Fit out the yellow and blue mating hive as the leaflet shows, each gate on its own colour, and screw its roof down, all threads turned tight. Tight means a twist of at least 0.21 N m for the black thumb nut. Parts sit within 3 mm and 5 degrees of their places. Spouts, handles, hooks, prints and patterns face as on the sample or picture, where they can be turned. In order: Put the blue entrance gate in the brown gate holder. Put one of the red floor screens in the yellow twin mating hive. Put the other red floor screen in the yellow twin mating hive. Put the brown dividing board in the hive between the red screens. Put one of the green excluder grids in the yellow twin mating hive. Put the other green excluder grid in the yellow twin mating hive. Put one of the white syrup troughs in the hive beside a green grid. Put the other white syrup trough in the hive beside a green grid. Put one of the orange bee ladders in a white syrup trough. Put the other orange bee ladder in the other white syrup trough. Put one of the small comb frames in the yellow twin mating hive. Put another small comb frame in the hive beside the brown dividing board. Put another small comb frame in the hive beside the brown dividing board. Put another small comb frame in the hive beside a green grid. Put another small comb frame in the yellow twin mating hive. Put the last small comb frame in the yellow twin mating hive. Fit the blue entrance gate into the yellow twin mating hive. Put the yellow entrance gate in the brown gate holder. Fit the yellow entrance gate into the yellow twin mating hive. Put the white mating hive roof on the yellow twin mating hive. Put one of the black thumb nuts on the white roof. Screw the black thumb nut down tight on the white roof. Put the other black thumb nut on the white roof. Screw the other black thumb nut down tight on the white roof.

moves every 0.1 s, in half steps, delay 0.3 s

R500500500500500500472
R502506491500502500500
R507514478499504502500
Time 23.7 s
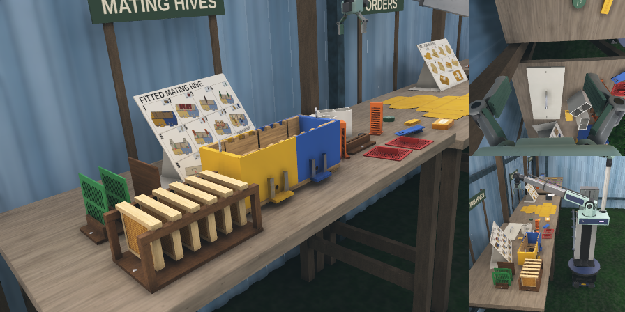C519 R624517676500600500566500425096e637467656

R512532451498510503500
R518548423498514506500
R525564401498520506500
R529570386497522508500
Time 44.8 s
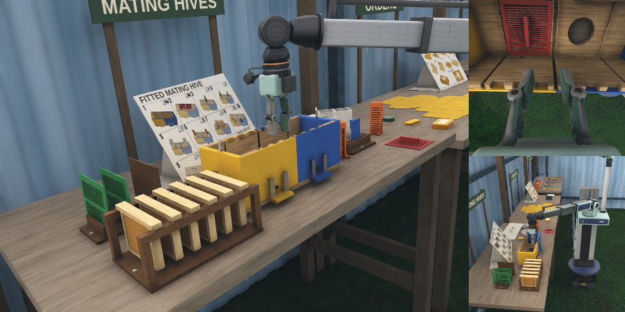C519 R523559479499600500571500571036e548505479

R627510508500484500500
R621526509500484500500
R622538507498484499500
R627548508498484499500
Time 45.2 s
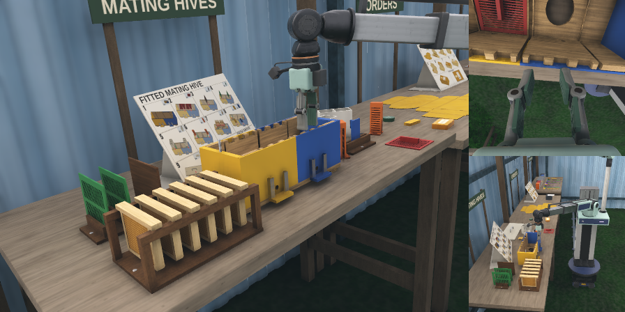C519 R542558480499600500564500577036e567505481

R630552508500484500500
R632552508501482498500
R634552509501482498500
R634552509500482500500
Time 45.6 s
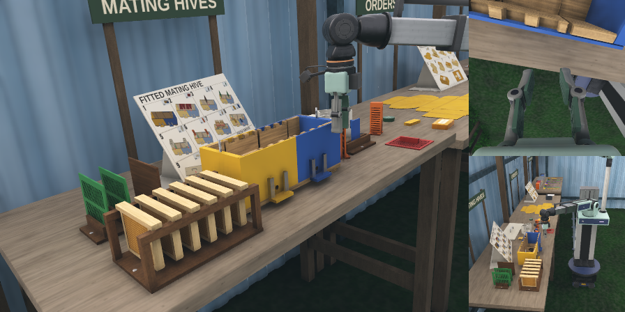C519 R562563481499600500557500582036e587509482

R634552509500482500500
R634554509500482500500
R631552509501484498500
R630552508500484500500
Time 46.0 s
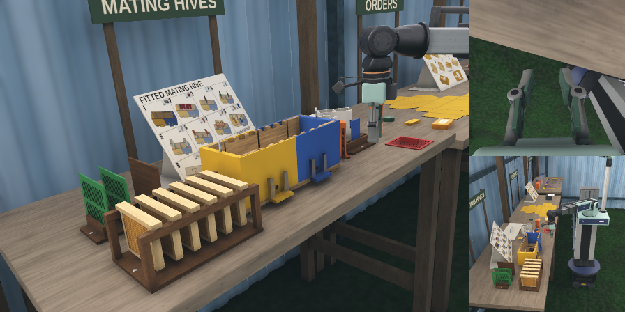C519 R584572483499600500548500588036e610517483

R614544506498486499500
R589534505498488499500
R555522504
R528512503501496498500
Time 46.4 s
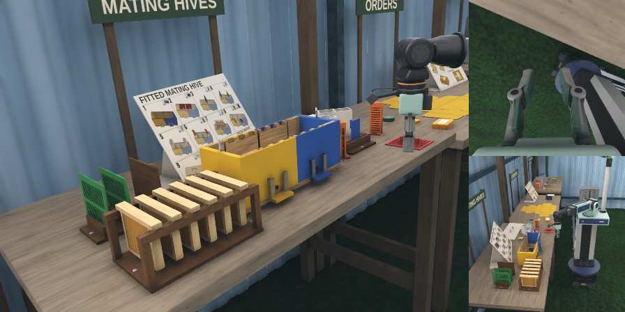C519 R607581484499600500539500592036e632525485

hold
hold
R500500500500500500500
hold
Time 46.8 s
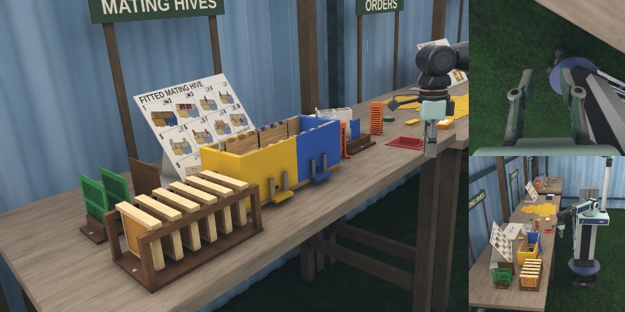C519 R619586485500600500534500594036e644529486

B500500499
B500500492
B500500479
B500500463
B500500449
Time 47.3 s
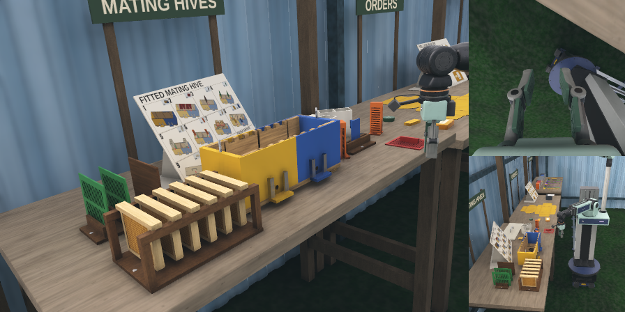C519 R619586486500600500534500594036e644529486

B500500438
B500500431
B500500427
B500500426
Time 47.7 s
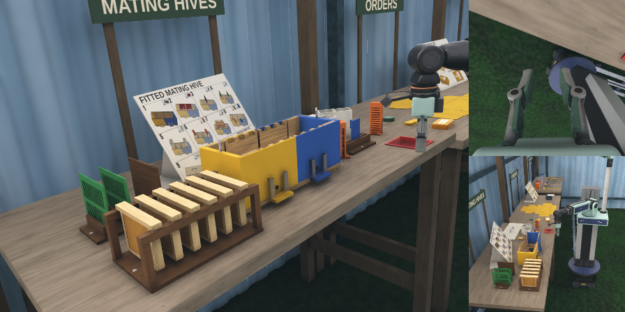C519 R619586501500600500545500589036e643529496

B500500428
B500500435
B500500445
B500500458
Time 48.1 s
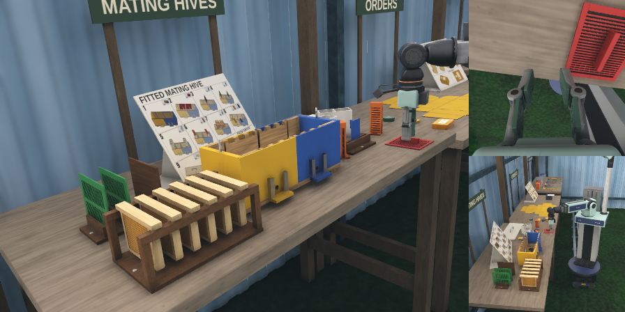C519 R623586529500600500563500578036e646529518

B500500472
B500500487
hold
hold
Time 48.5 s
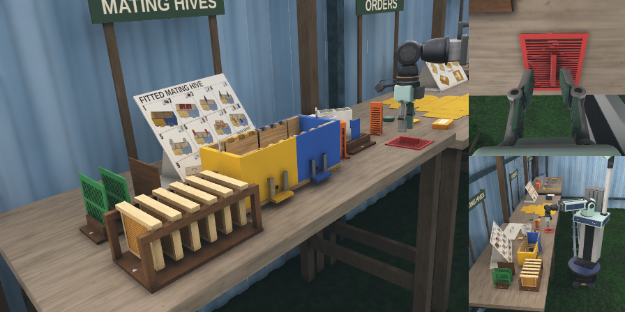C519 R629586548500600500574500567036e652529537

hold
hold
R505512494
R511524488
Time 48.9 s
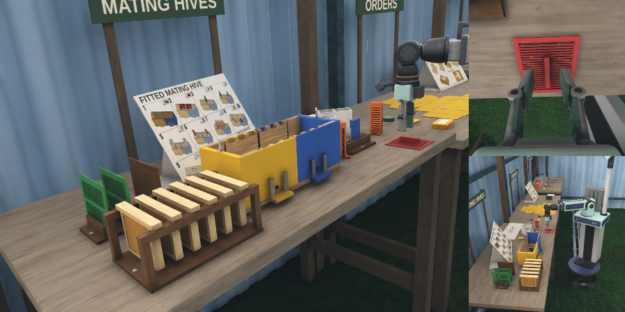C519 R630586549500600500575500567036e652529537

R514540485
R514546485
R508542489
R505534494
R501520498
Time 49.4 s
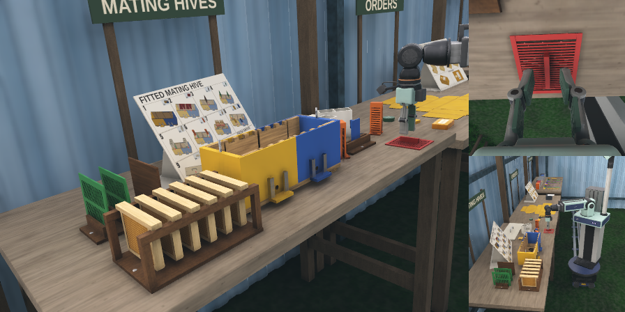C519 R631590547500600500575500567036e654533535

hold
hold
R500500500500502500464
hold
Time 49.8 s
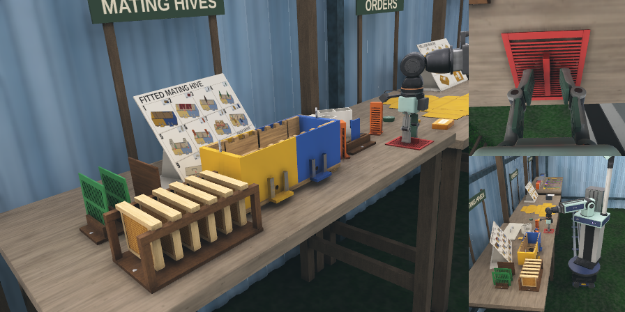C519 R632595546500600500575500567036e654536535

hold
hold
hold
hold
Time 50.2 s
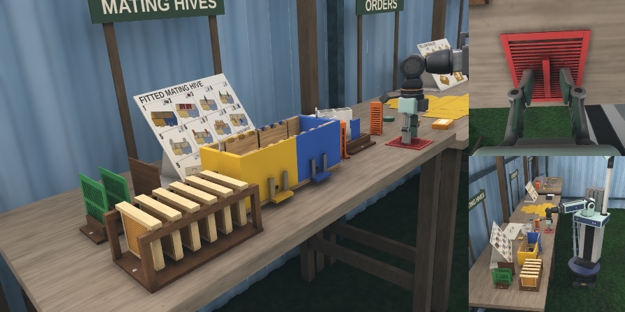C519 R632596546500600500575500566033e654537535

hold
hold
R500484500
R496468499
R480444490
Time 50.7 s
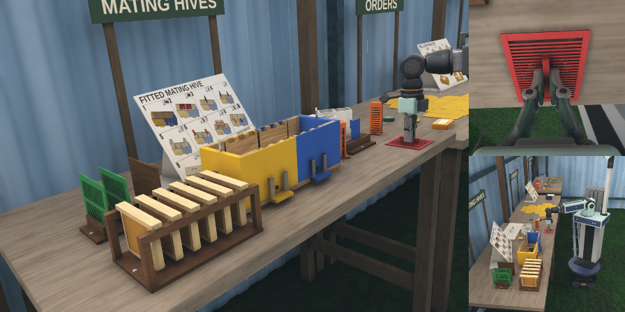C519 R632596546500600500575500566007e654537535

R459430481
R433422469
R413422459
R401424452
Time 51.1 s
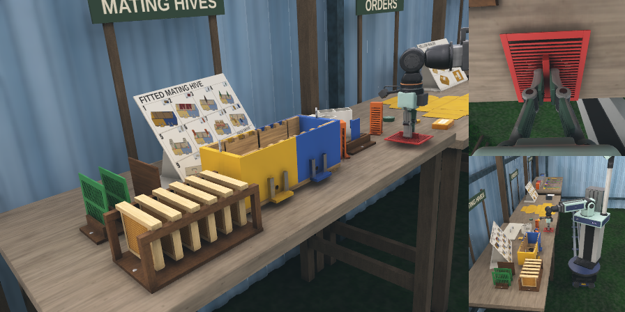C519 R631590545500600500575500566007e654533535

R396426451
R396426451
R396426451
R395426450
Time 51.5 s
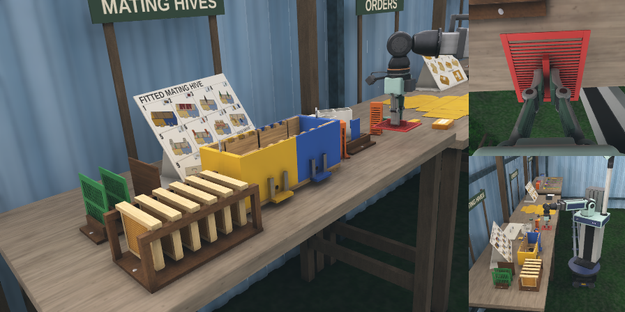C519 R617577539500600501575499566007e642523530

R393428449
R393430449
R393432449
R396434451
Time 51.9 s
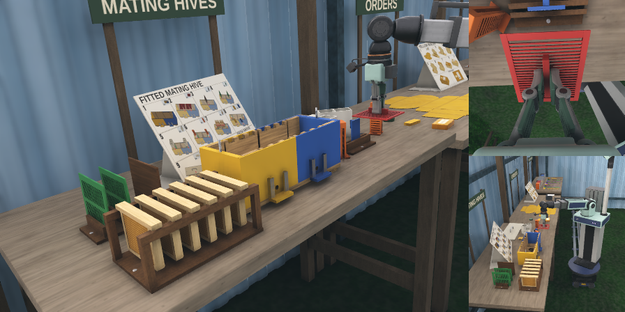C519 R599564531500600501575500566007e625512525

R398438453
R405452456
R410470457
R404486455
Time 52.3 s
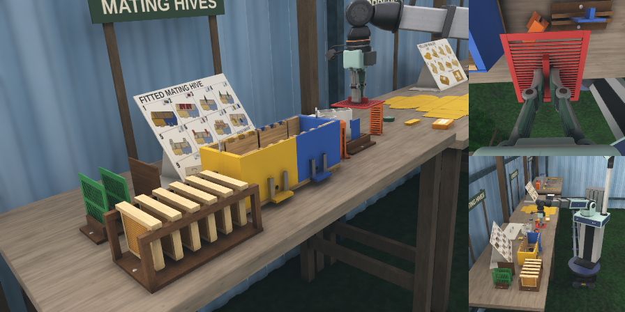C519 R581553522500600500575500566007e607502518

R393494449
R381498445
R378502443
R389506448
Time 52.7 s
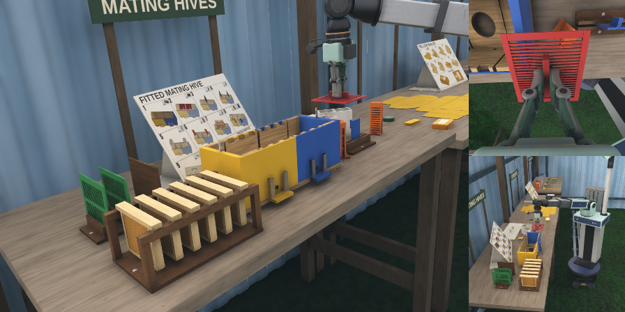C519 R566547515500600500575500566007e592496512

R402510453
R411524458
R414538458
R427542464
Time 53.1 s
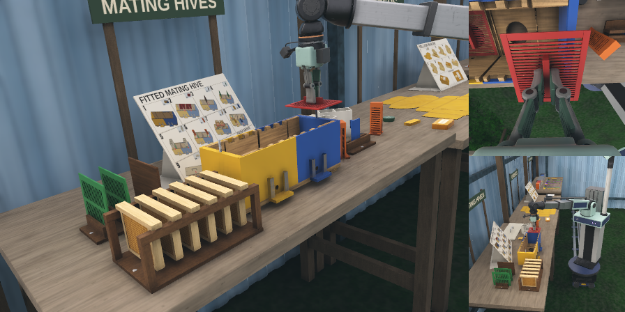C519 R546548505500600500575499566007e572496504

R444534475
R468518486
hold
hold
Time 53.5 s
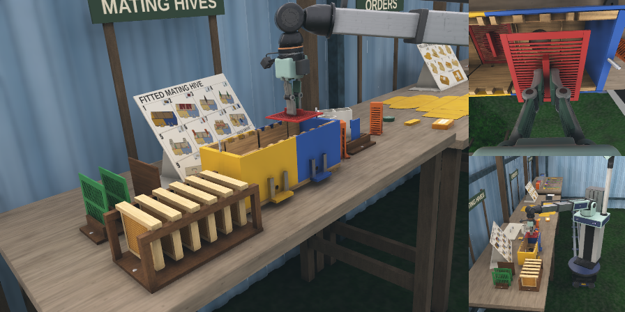C519 R532554498500600500575499566007e556501498

hold
R501512498
R501524498
R501532498
R500532500
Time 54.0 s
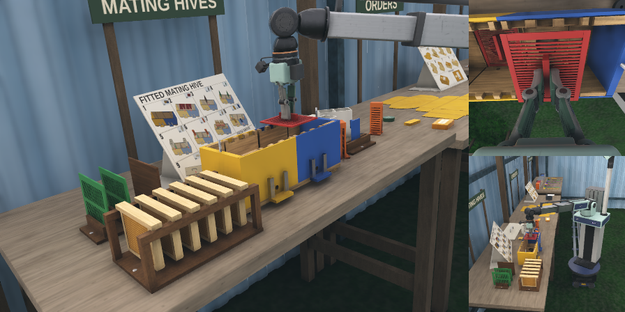C519 R530555497500600500575500566007e555502497

R500542500
R500556500
R500576500
R498588499
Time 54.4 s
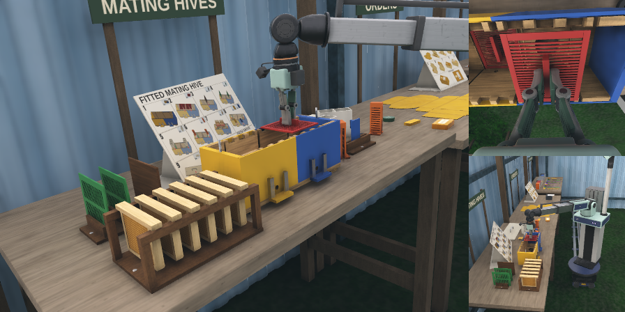C519 R530559497500600500575500566007e555506497

R498598499
R500598500
R500590500
R500574500
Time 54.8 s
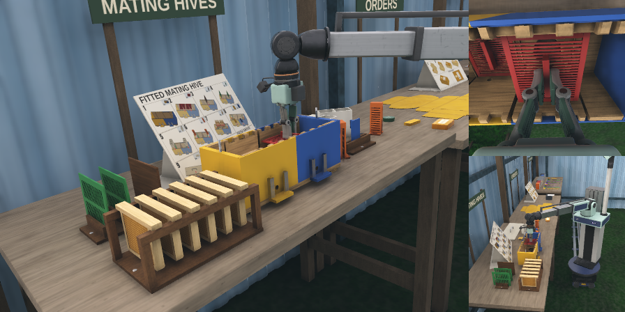C519 R530571497500600500575500566007e555516497

R500554500
R500534500
R500518500
hold
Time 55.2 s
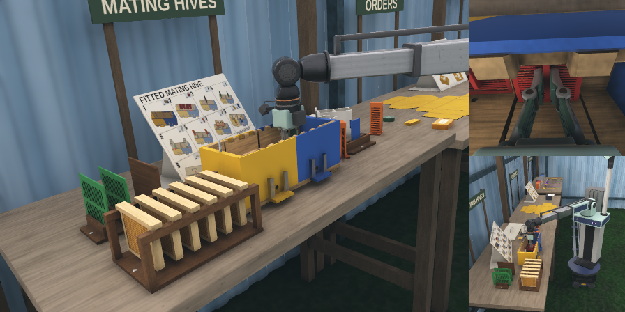C519 R530586497500600500575500566007e555529497

hold
hold
R500500500500500500515
hold
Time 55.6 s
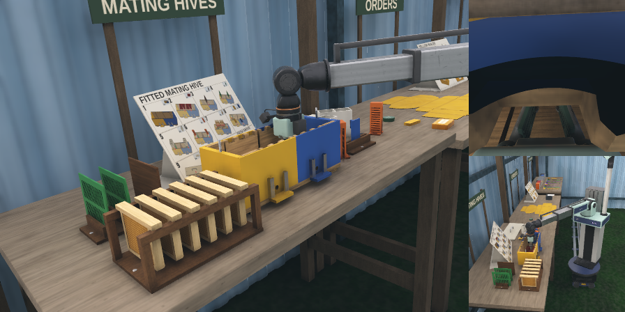C519 R530591497500600500575500566007e555533497

hold
hold
hold
hold
R500492500
